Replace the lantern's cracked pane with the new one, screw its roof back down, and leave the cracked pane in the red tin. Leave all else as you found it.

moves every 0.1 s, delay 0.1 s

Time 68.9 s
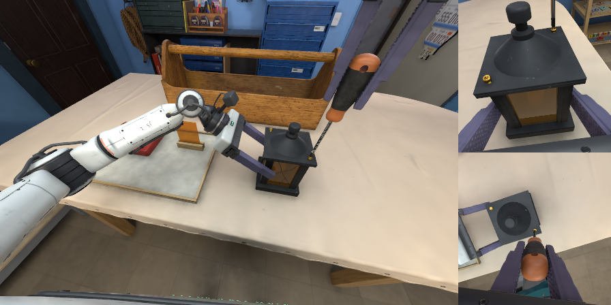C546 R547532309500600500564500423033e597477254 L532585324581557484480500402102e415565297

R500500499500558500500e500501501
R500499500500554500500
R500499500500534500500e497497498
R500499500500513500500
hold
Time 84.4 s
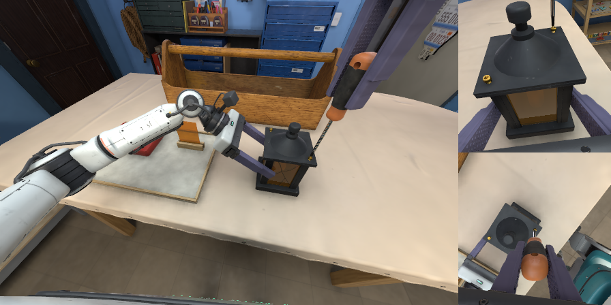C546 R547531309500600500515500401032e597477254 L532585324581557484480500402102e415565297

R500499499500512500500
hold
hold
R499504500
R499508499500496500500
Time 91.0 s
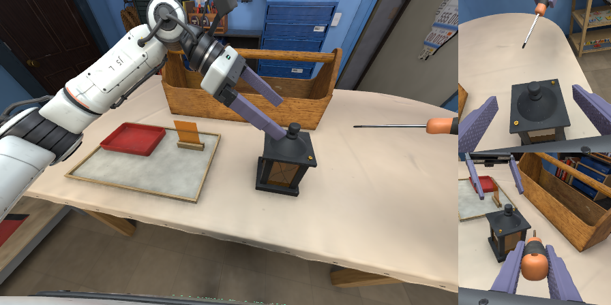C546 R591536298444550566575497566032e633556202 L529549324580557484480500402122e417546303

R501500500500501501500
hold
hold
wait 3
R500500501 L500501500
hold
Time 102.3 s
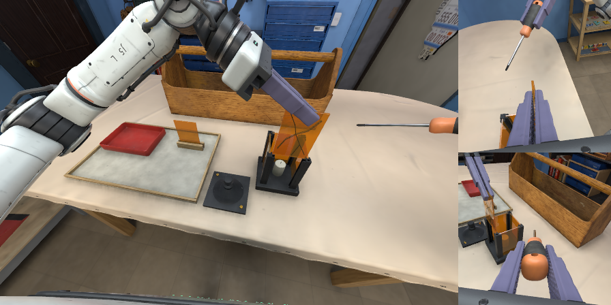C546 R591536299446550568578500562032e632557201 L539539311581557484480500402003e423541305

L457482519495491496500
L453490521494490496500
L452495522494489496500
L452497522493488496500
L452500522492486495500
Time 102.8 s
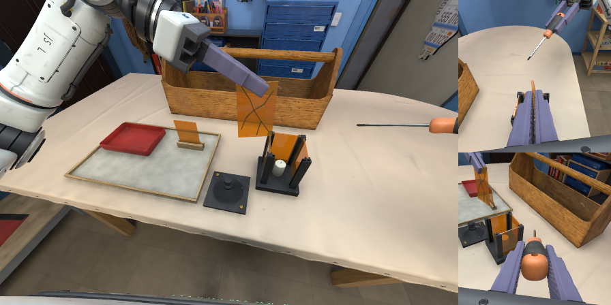C546 R592536299446550568578500562032e632557201 L514532322587550494499490400003e405543298

L452503523491484495500
L452505523491483494500
L452506523491483494500
L451507523490483494500e467504464
L451508523490482494500
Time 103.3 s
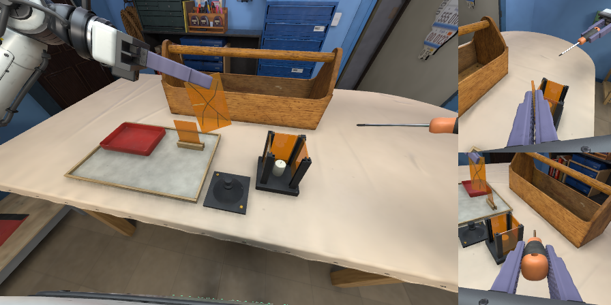C546 R592536299446550568578500562032e632557201 L488534335590540514527472408003e385549283

L451508523490482493500
L451508523490482493500
L451508524490482494500
L451508524490482494500
L450509524490482494500
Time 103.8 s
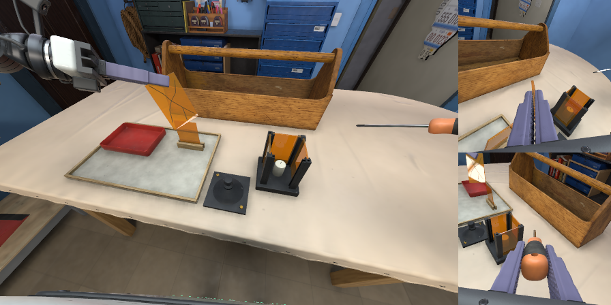C546 R592536299446550568578500562032e632557201 L461539348586534538550451429003e371548264

L449510523490482494500
L450513522490482494500
L452518522491483494500
L454523521491484494500
L456528520492485495500
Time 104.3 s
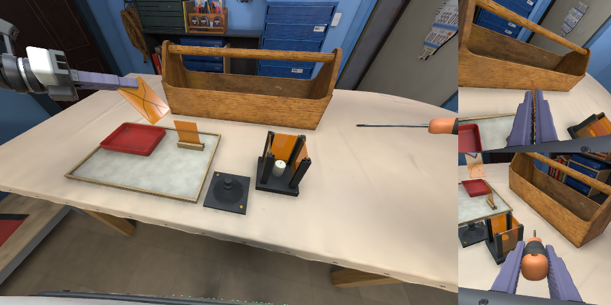C546 R592536299446550568578500562032e632557201 L431548361573533560563432461003e365544250

L460533517493487496500
L463537515494489496500
L467538514494490496500
L471537512495491497500
L479527509497493498500
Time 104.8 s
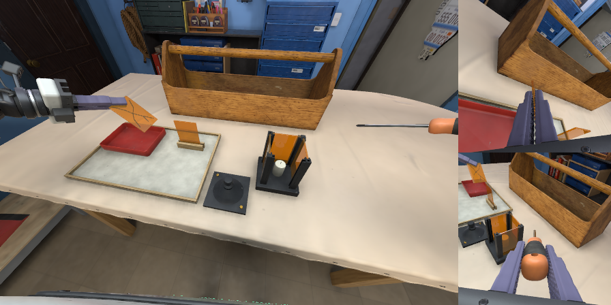C546 R592536299446550568578500562032e632557201 L413565369563536569563425481003e365545247

L487517506498496499500
L494508502
hold
hold
hold
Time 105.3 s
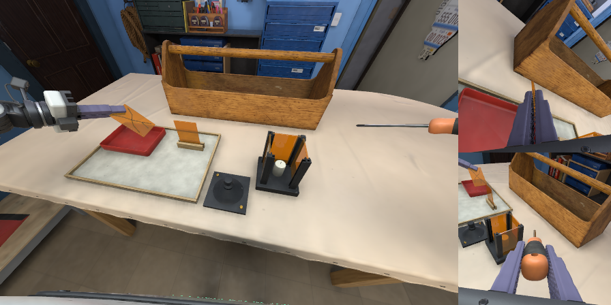C546 R592536299446550568578500562032e632557201 L408572371560537571563423487003e365547248

hold
hold
L502506500
L504514499
L507522498
L508526498
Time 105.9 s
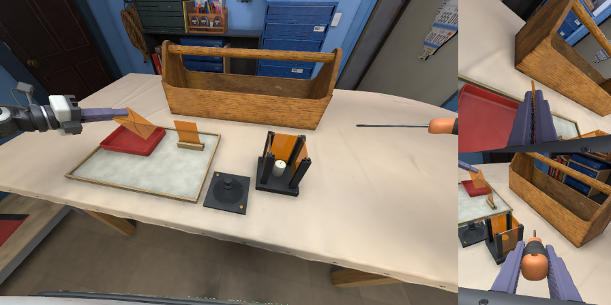C546 R592536299446550568578500562032e632557201 L410578371560536571563423486003e365548247

L507521499
L504513499
L501506499
hold
L500499500
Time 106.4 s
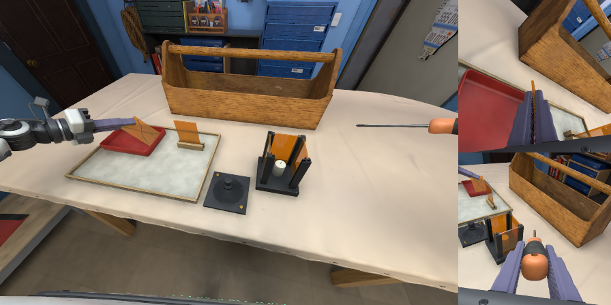C546 R592536299446550568578500562032e632557201 L412584370560536571563423486003e365550248

hold
hold
hold
L500500500500499500540
L500500500500499500540
L500500500500500500540
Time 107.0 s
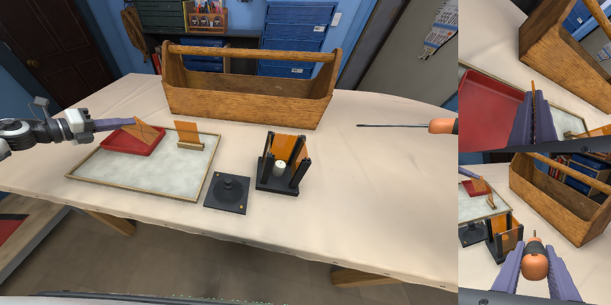C546 R592536299446550568578500562032e632557201 L412584370559537572563423487003e365550248

L500500500500500500540
L500500500500500500539
hold
hold
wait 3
L498505498
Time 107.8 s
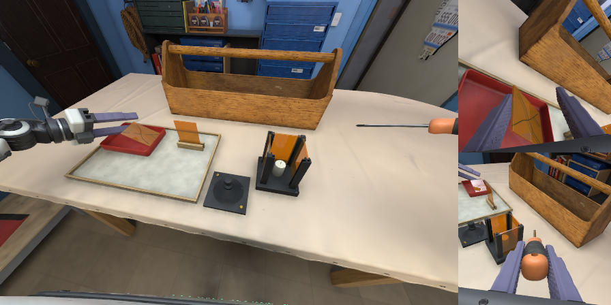C546 R592536299446550568578500562032e632557201 L412584370559537572563423487070e365550248

L496510496
L493513495
L491514495
L489510498
L486502501
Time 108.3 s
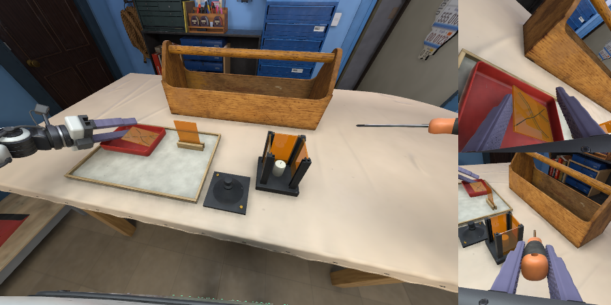C546 R592536299446550568578500562032e632557201 L409590368559537572563423487070e365551246

L487488500
L490475498501502500500
L501467494504508503500
L512466491508516506500
L519472492512521508500e504504514
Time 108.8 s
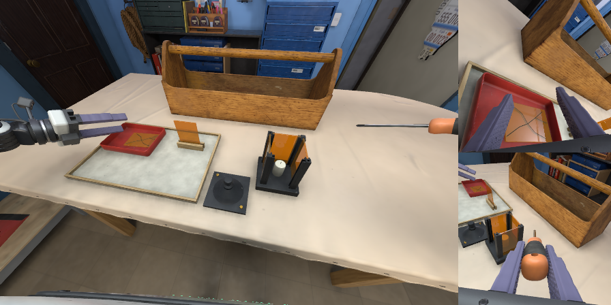C546 R592536299446550568578500562032e632557201 L405579367564535568564426478070e365549247

L522480492513523509500e507510521
L524483492513524509500
L523485492513524508500
L522486493513524508500
L523487493513524509500
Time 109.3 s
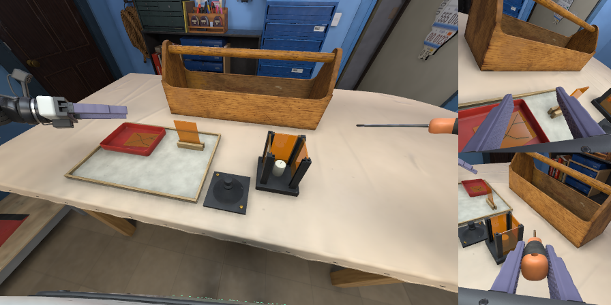C546 R592536299446550568578500562032e632557201 L416569363582533546557444439070e369553257

L525488493513524509500
L527491493513523509500
L531496494512523509500
L536501494512524509500
L541505495513524509500
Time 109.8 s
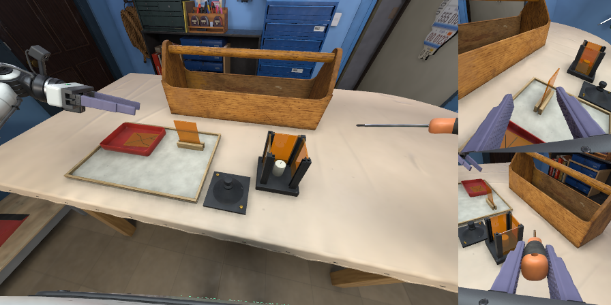C546 R592536299446550568578500562032e632557201 L430564359590540516529471409070e380554276

L543507496513523508500
L542508496512522508500
L539507497511521508500
L529505499509515506500
L518504499506509504500
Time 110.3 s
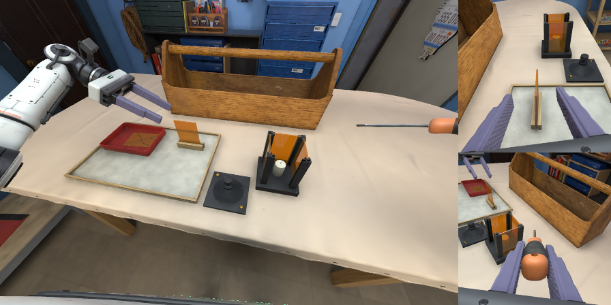C546 R591536299446550568578500562032e632557201 L454568357583555487486497401070e398549293

L507502499
L502500500500501500500
hold
L500500500500500500500
L500501500500500500460
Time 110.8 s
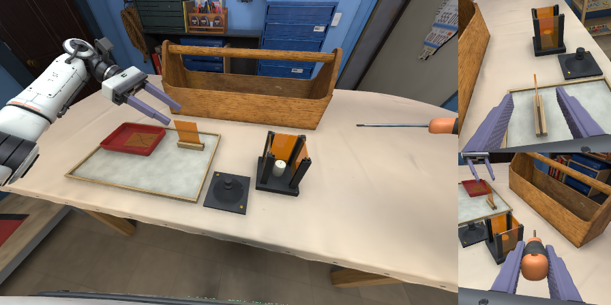C546 R592536299446550568578500562032e632557201 L457568356580557484481500402070e399549295

L504504499500500500460
L511508498500501500460
L519513497
L524516496500501500500
L520514496500501500479
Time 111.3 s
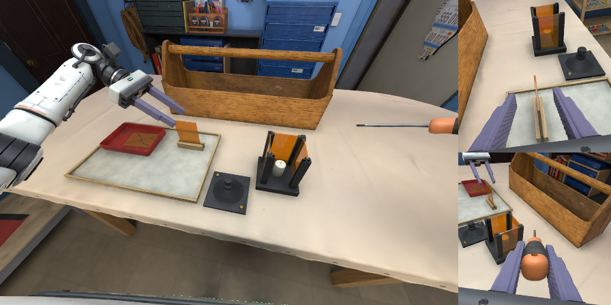C546 R592536299446550568578500562032e632557201 L462572356580557483480500402049e400551294

L513509497
L506505498
hold
L500500500
hold
L500500500500500500472
hold
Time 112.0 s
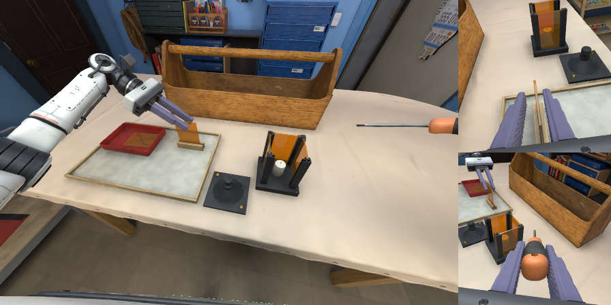C546 R592536299446550568578500562032e632557201 L468576354580558483479500402028e401555294

hold
hold
hold
hold
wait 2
L500494500
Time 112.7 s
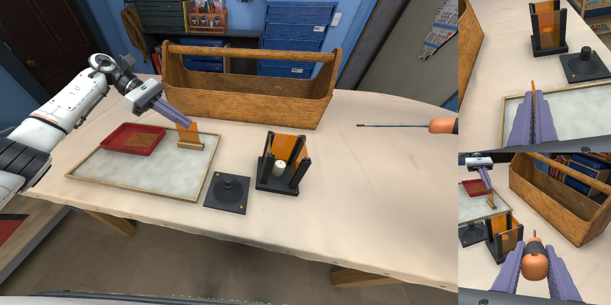C546 R592536299446550568578500562032e632557201 L468576354580557483479500402003e401555294

L500486500
L500473500
L502462499
L511457494
L522459487501500501500
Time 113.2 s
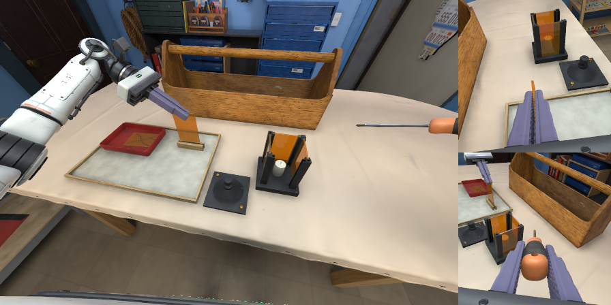C546 R592536299446550568578500562032e632557201 L468566354580558483479500402003e401550295

L532467481
L538474477500500502500
L541477475
L541478475500500502500
L541479475
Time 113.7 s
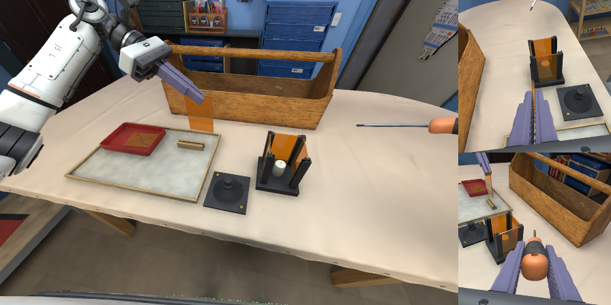C546 R592536299446550568578500562032e632557201 L486548344578560483479500402003e403545297

L541479475501499502500
L541480475
L542482475500500501500
L543486475500500501500e519487508
L544489474500500501500e522487508
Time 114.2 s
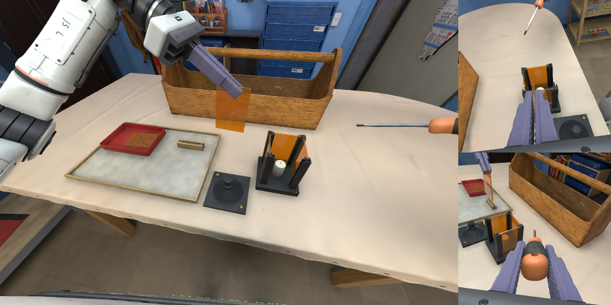C546 R592536299446550568578500562032e632557201 L509538330576563485480500402003e411540302

L545493473e522489507
L545497473e525492507
L542500474
L538502476
L528505484
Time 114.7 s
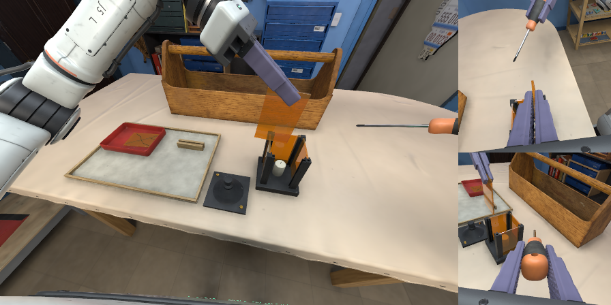C546 R591536299446550568578500562032e632557201 L533535316575564484480500402003e424534305

L516508491
L506505496
hold
L500500500
hold
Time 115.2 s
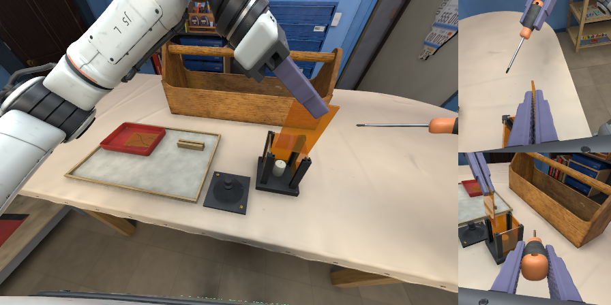C546 R591536299446550568578500562032e632557201 L541537311575564485480500402003e429534306

hold
L500504500
L500507500
L499508500
L499508500
L500507501500500501500
